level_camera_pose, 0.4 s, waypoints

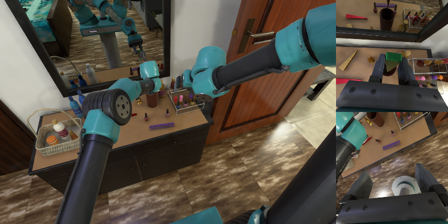R 83 441 527, -21 87 45, 98 21 7, 94. L -114 601 858, -12 64 76, 98 -3 18, 30. Camera 868, 0 74 67, 100 0 0
R521610382479587545598521507094 L472650465488564576598497518030

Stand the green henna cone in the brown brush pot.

L473651466487562578599501516028
